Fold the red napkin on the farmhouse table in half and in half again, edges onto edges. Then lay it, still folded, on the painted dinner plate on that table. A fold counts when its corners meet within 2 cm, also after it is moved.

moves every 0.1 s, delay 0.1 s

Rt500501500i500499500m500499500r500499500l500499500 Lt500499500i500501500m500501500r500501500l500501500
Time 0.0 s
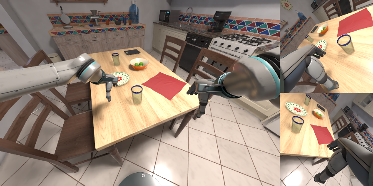C544 R552573313500600501511499599093t515490622i521603619m504605623r487605619l472601598e619562249 L460588344500600499491499400093t515510622i521397619m504395623r487394619l472398598e394535259

R501500502t500512500i500489503m500488500r500488500l500492504 L502500500t500488500i500511503m500512500r500512500l500508504
R502501505 L505500500r500512500
R503503510501500500500t500511500i500492502m500489500r500490499 L510499500501501500500t500489500i500508502m500511500r500511500
R505504515502500500500t500511500i500491502m500489500r500490499l501495502 L514499500t500488500i500509502m500511500r500510500l500505502
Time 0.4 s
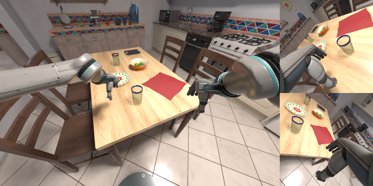C544 R552573315500600501511499599077t515502622i521593622m504593623r488594620l472594602e619562250 L463588344500600500490500400077t515498622i521407622m504407623r488406620l472406602e395534260

R507504520503499500500t500511500i500488501m500488500r500488500l501494502 L520500500501501500500t500489500i500512501m500512500r500511500l500506502
R509505526503499500500t500509500i500490501m500489500r500494500 L526500500502502499500t500491500i500510501m500510500r500510500
R511507533503500500500t500507500i500495500m500495500r500494500l500495502 L532500502502503499500t500494500i500505500m500505500r500503500l500504502
R512509539504500500500t500502500i500501500m500499500l500494502 L537500504502503499500t500499500i500499500m500501500r500503500l501505502
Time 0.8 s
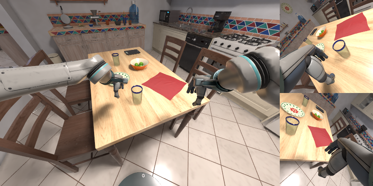C544 R556576326500600505510495599054t515513622i521582623m504581623r488584619l472588604e619563251 L474588345500600502487502401054t515487622i521418623m504419623r488418620l472412604e401531265

R514511543505499500500t501505499i500495500m500497499l500494502 L542501505503503499500t500495499i500505500m500504499l501506502
R516511546506499500500t500499500i500498500m500499500l500499500 L545501507503503499500t500501500i500502500m500501500l500502500
R517511548506499500500t500501500i500499500m500498500l500498501 L546502509503503499500t500499500i500501500m500502500l500503501
R516512548506499500500t501515497i500493499m500495499 L545503511503503499500t501485497i500507499m500504499
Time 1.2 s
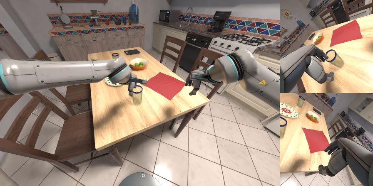C544 R563581346501599511508489599050t515515622i521580623m504580623r488581619l472584606e618563255 L493589348501600506483506402050t515485622i521420623m504420623r488419620l472416606e414528273

R516513549506499500500t500501500i500501500m500499500 L544504514503503499500t500499500i500499500m500501500l500501500
R516513549506500500500t500497500i500501500m500502500e495501517 L543506515504503499500t500491499i500505500m500502500
R516513548506500500500t499492501e494500518 L542507517504504498500t499508501i500496500m500497500
R516513548506499500500 L542508519503504498500m500497500
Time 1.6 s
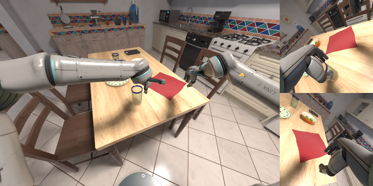C544 R570587367501598519507481598048t515517622i521580623m504579623r488581619l472582606e615562262 L512591355503599511478511403040t515478621i521423623m504422623r488419620l473417606e430528282

R515513548507499500500 L540509521503503499500l500501500
R515515547507499500500 L539511522504503499500i500499500
R516516548506499500500 L538512524504503499500
R516516548506500500500 L536514525503503499500
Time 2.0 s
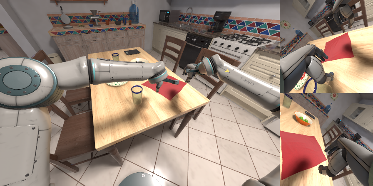C544 R577593388501596526505474596049t515515622i521580623m504580623r488581619l472582606e610561272 L530596364505599515474515405050t515485622i521420623m504420623r488419620l473418606e446535290

R515517547506500500500 L535515526504503499500
R515518546506499500500 L533517527504503498500
R514519543506499500500 L529518527504503499500
R512519540506500500500 L525519526503503499500
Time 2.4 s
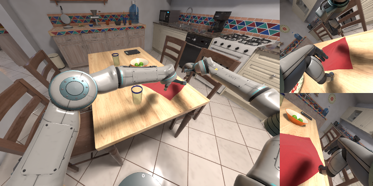C544 R584602408501594533504467594049t515515622i521580623m504580623r488581619l472582606e602563284 L544603375507598519469520407050t515485622i521420623m504420623r488419620l473418606e461546296

R510518535505500499500 L520519523503503499500
R509518529505500499500 L516519519503502499500
R507517523504499500500 L512519516503502499500
R506517519503499500500 L509518513
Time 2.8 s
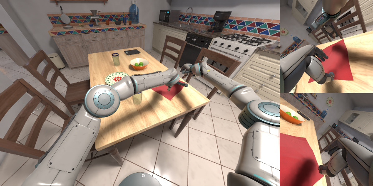C544 R588610421501592539503461592049t515515622i521580623m504580623r488581619l472582606e594569293 L553611383509597522466523409050t515485622i521420623m504420623r488419620l473418606e471559298

R504516514503500500500 L505516509502501500500
R502514509 L503514505502501500500
R502511505502500500500 L501510503
R501508502 L501508501
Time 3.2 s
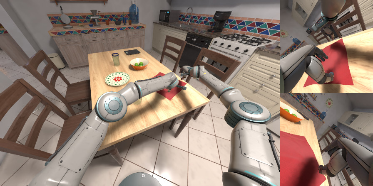C544 R589616425501591542503458591049t515515622i521580623m504580623r488581619l472582606e590575297 L554618386509597523465525410050t515485622i521420623m504420623r488419620l473418606e474565298

R500506501 L501505500501500499500
L500502500
hold
hold
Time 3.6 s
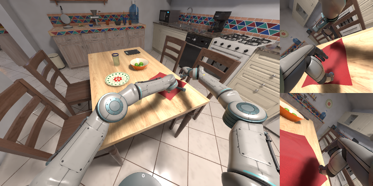C544 R589618425501591542502458591049t515515622i521580623m504580623r488581619l472582606e590575297 L555619386510597524465526410050t515485622i521420623m504420623r488419620l473418606e474565298

R500501500501500500500 L500501501
R501505501502500500500 L501504502502500500500
R502510502504501500500 L502509503504500499500
R503515504507501500500 L503515505506500497500
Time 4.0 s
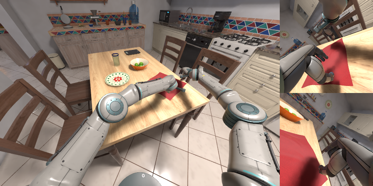C544 R590620426502589545503455589049t515515622i521580623m504580623r488581619l472582606e590576297 L555621387510596527465529411050t515485622i521420623m504420623r488419620l473418606e474566298

R503519505509500500500 L504519507508501496500
R503520506509500500500 L504520506508501497500e499516502
R502518505508500500500 L503518505507500498500e499518502
R501514502505500500500 L502514503504500498500e500515502
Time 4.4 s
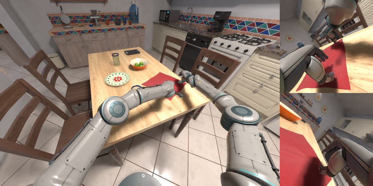C544 R590627428502583556502444583049t515515622i521580623m504580623r488581619l472582606e590583297 L557629390515592537466540415050t515485622i521420623m504420623r488419620l473418606e474572299

R501511501 L501510501502500499500e500510501
R500507500 L500506501
R499504500 L499504501
L500504500
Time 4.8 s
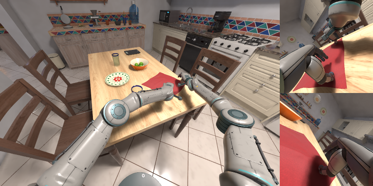C544 R591631429502582557502443582049t515515622i521580623m504580623r488581619l472582606e589587298 L557631391516591539466542416049t515484622i521420623m504420623r488419620l473418606e475575300

hold
Lt500502501
Lt500503501
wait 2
R501501501 Lt500504501
R501502502
L500504501t500505501
